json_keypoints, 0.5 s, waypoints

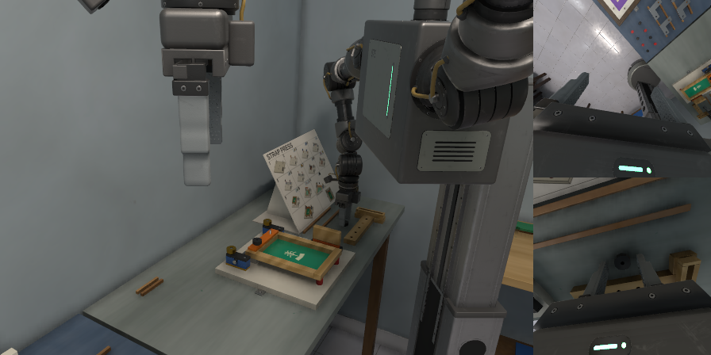R 58 -506 25, 0 0 -100, -52 -85 0, 50. L 428 477 587, 0 0 -100, 0 -100 0, 110. Base. Camera 381 856 703, -3 -93 -36, -100 2 2
{"right": {"points": [58.3, -506.3, 144.9, 76.3, -476.4, 24.8, 39.9, -536.1, 24.9]}, "left": {"points": [427.6, 477.0, 706.8, 427.6, 411.9, 586.8, 427.6, 541.9, 586.8]}, "base": [0.0, 0.0, 0.000]}

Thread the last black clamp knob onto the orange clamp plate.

{"right": {"points": [58.0, -506.4, 135.0, 76.5, -477.0, 14.9, 39.2, -536.2, 15.1]}, "left": {"points": [427.4, 477.6, 706.5, 427.4, 412.5, 586.6, 427.4, 542.5, 586.5]}, "base": [0.2, -0.1, 0.000]}
